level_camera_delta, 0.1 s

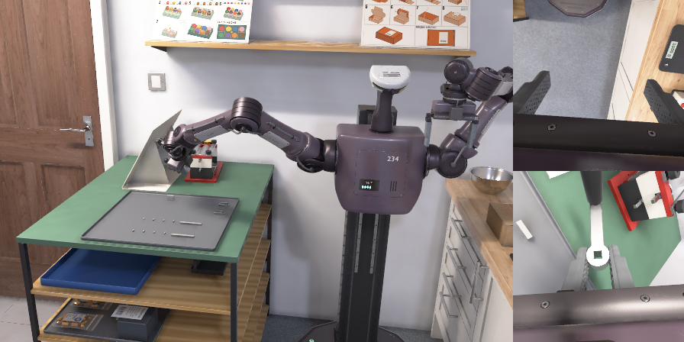R -270 644 1887, 8 71 70, 43 -66 62, 23. L 565 395 1424, 0 100 0, 99 0 -11, 110. Base. Camera 779, 1 33 95, 100 -2 0

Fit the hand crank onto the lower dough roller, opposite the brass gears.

R512488527497466467478 L501500500500500500500 B500500500
